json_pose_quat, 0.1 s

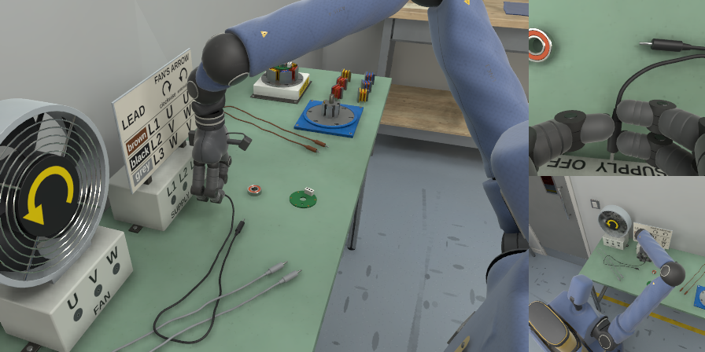R 713 -39 899, 0 0 -100, -36 93 0, 1, tips 0 -14 160, 15 9 161, -15 11 161. Base. Camera 121 551 1517, 50 -65 -57, -80 -60 -1
{"arm": {"position": [0.713, -0.039, 0.899], "rotation": [0.002, -0.184, 0.983, 0.001], "gripper": 0.001, "thumb": [0.000, -0.014, 0.160], "index": [0.015, 0.009, 0.161], "middle": [-0.015, 0.011, 0.161]}, "base": [0.000, 0.000, 0.000]}

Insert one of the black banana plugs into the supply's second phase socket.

{"arm": {"position": [0.735, -0.032, 0.898], "rotation": [-0.004, -0.179, 0.984, 0.002], "gripper": 0.000, "thumb": [0.000, 0.010, 0.142], "index": [0.015, -0.010, 0.148], "middle": [-0.015, -0.010, 0.149]}}
